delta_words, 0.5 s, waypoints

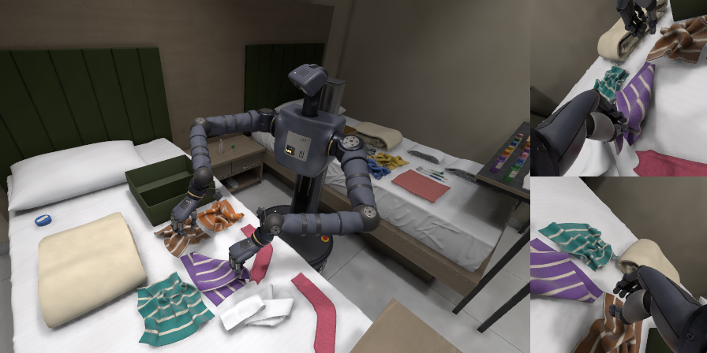R -248 736 682, 0 100 0, -64 0 -77, 21, tips 15 29 125, 21 64 125, 4 64 125, -13 65 122, -28 67 109. L -43 775 567, -6 100 -3, 95 7 30, 0, tips 15 -37 125, 22 -50 126, 3 -48 126, -12 -47 121, -28 -49 109. Base. Camera 1437, 4 56 83, 100 -7 0

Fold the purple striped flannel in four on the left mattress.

R right 0t500500500i500500500m500500500r500500500l500500500 L right 27 down 17 away 36 tipaway 1 ccw 6 tipright 3t507455475i497525487m503513493r500500500l500500500 B500500500
